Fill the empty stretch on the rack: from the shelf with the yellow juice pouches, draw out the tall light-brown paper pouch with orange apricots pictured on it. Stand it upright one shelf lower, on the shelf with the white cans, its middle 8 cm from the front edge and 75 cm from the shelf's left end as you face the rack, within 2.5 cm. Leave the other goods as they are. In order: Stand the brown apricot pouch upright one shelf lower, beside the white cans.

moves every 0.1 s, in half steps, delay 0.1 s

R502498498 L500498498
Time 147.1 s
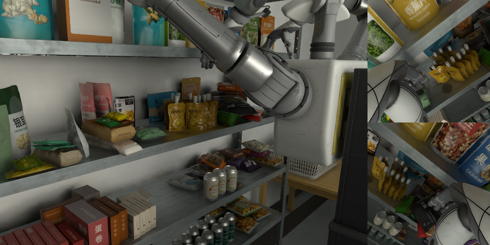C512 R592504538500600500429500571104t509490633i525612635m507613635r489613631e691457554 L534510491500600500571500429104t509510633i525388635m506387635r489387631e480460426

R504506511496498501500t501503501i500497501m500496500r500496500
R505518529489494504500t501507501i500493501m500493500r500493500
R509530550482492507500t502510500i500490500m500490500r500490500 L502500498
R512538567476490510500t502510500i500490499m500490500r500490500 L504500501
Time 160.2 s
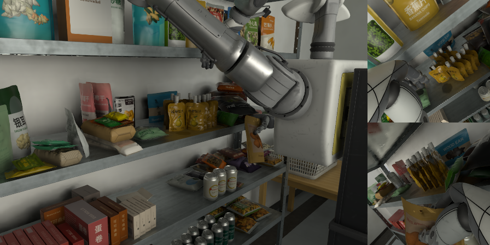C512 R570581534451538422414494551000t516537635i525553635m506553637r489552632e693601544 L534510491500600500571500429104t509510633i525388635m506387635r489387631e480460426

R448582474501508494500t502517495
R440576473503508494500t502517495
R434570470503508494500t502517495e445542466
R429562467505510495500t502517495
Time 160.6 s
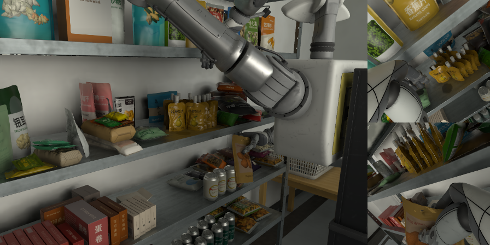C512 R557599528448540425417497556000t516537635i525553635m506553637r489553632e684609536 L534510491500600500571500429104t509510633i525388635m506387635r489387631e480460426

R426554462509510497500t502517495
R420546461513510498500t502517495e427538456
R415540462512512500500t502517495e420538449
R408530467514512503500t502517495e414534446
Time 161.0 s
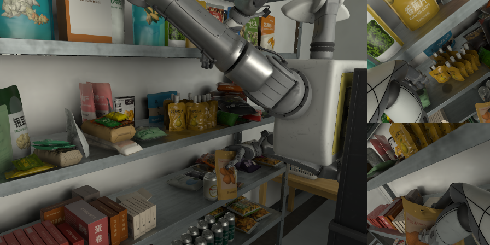C512 R541609521444545430420494560000t516537635i525553635m506553637r489553632e673615529 L534510491500600500571500429104t509510633i525388635m506387635r489387631e480460426

R407522477516514503500t502517495e416526460
R408514493515514505500t502517495e422514504
R410510512515514507500t502517495e429506534
R421504530513514508500t502517495e434504527
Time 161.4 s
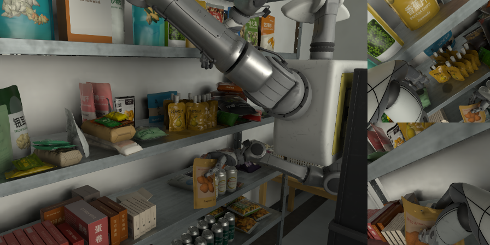C512 R521615518437550441426485566000t516537635i525553635m506553637r489552632e656621523 L534510491500600500571500429104t509510633i525388635m506387635r489387631e480460426

R430500540508514510500t502517495
R435496547506514509500t502517495
R440494550506514509500t502517495
R449494548505512507500t502517495
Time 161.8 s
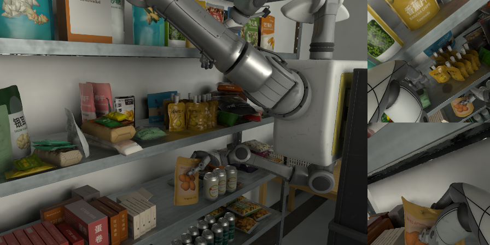C512 R503616528428549451435475572000t516537635i525553635m506553637r489552632e640621528 L534510491500600500571500429104t509510633i525388635m506387635r489387631e480460426

R458494541503510505500t502517495
R468494533503508505500t502517495
R480494523502508502500t502517494
R492492513t502517494
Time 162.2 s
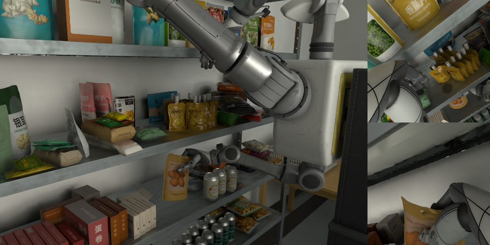C512 R496615534424548456439472574000t516537635i525553635m506553637r489552632e634621530 L534510491500600500571500429104t509510633i525388635m506387635r489387631e480460426

Rt502517495
Rt502517495
R502498500t502517495
R502498500t502517495
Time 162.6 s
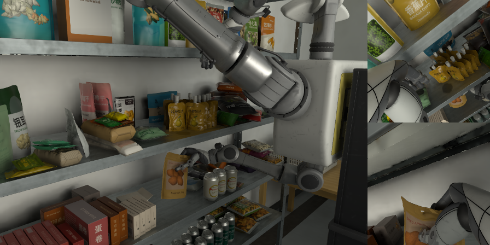C512 R495615535423548457440472575000t516537635i525553635m506553637r489552632e633621529 L534510491500600500571500429104t509510633i525388635m506387635r489387631e480460426

Rt502517495
Rt502517495
Rt502517495
Rt502517495
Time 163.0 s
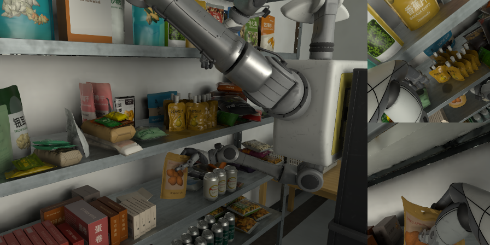C512 R495615535423548457440472575000t516536635i525553635m506553637r489552632e633621529 L534510491500600500571500429104t509510633i525388635m506387635r489387631e480460426

Rt502517495
R509504508t502517495
R515514519t502517495
R518520524t502517495
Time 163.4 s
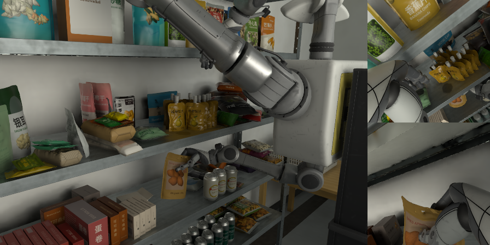C512 R496617537423548457440472575000t516536635i525553635m506553637r489552632e634620531 L534510491500600500571500429104t509510633i525388635m506387635r489387631e480460426

R518520522t502517495
R517524517t502517495
R516526513t502517495
R510526502t502517495
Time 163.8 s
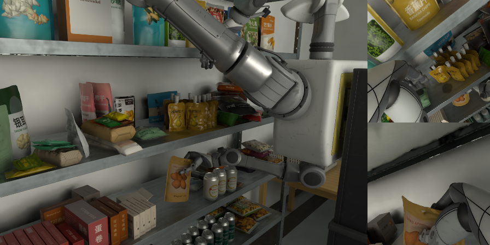C512 R499622541423548457440472575000t516536635i525553635m506553637r489552632e639619537 L534510491500600500571500429104t509510633i525388635m506387635r489387631e480460426

R506530491t502517495
R501526482t502517495
R500520480t502517495
R499512484t502517495
